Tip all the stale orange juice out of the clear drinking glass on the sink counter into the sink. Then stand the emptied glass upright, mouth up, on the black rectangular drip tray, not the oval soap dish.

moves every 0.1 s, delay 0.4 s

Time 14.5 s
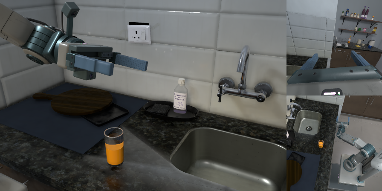C524 R497537366585507448450478416110e375487374

hold
R499502502
R497505506
R493511514502500501500
R488518523503500501500
R484525531504501501500
R481531538504501502500
R479533541504501502500
R478535542505501502500
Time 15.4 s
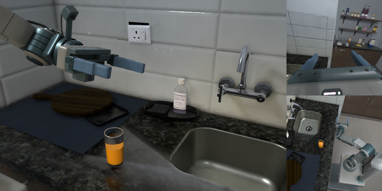C524 R494542372585509448451480415110e376487375

R479535542505501502500
R480536542505501502500
R480536541505501502500
R480536541505501502500
R480536541504501502500
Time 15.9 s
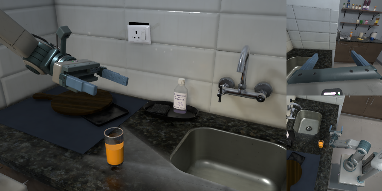C524 R484558392584515448450485415110e388486381

R480537541504501502500
R481538541505501502500
R481538540505501502500
R482539540505500502500
R483540539505500502500
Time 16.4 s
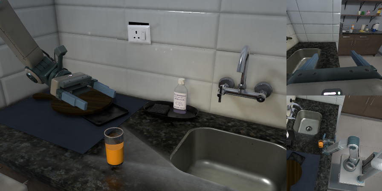C524 R474576413582522448449490415110e406491398

R485542537505501502500e524530541
R487544536505501502500e523533541
R492543530504501502500
R497540522504500502500
R502531512503500502500
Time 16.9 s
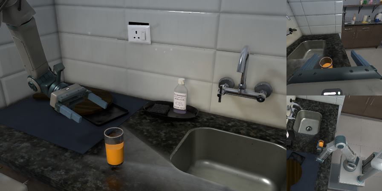C524 R464597434581529449448496415110e419503420

R504520504
R504510500
R502504499501500500500
R501501499
hold
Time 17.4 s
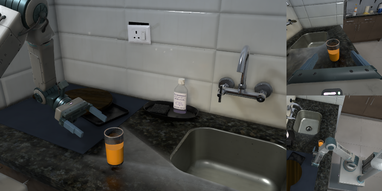C524 R463615444580534450447499415110e426517434

hold
R503502498
R508506496
R517513491
R527519485e520512498
R533522482
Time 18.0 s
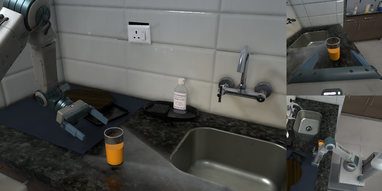C524 R464616443580534450447500415110e427517434

R533520481
R528516484
R523511486
R518507489
R512503493
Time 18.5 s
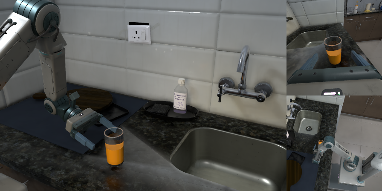C524 R477625436579534450447500416110e436523433

R506501497
hold
R500500500
R500500500500499500460
R500500500500499500460
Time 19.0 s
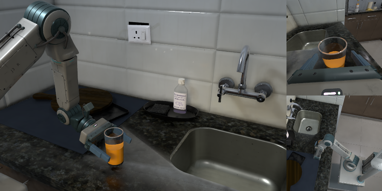C524 R486628431580534450447500415110e440525431

R500500500500500500460
R499500500500500500460
R499500500500500500460
R500500500500500500460
R500500500500500501490
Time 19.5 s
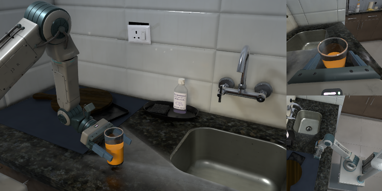C524 R486629431580534450447500415070e440525431

R500500500500500501490
R500500500500500500490
hold
hold
hold
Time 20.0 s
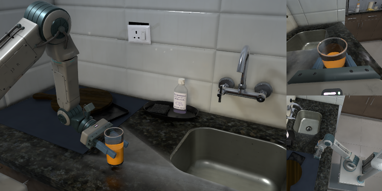C524 R486629431580535451447500415059e440525431

hold
R500496500
R501490500
R507481500e497487487
R514476499
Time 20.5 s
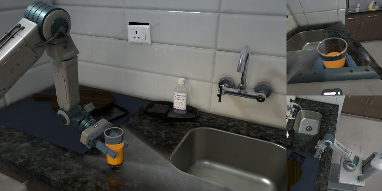C524 R486629431580534450447500415059e440525431

R528475498500499500500
R541478498500497500500
R550484497500495500500
R554490497500492499500
R556495498500491499500e516503484
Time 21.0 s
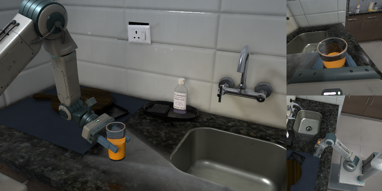C524 R491620430580535451448500415059e438519425

R556497499500490500500e518505484
R556499499498489501500e518507485
R556500499496487501500
R556501498494486502500
R556501498491486503500
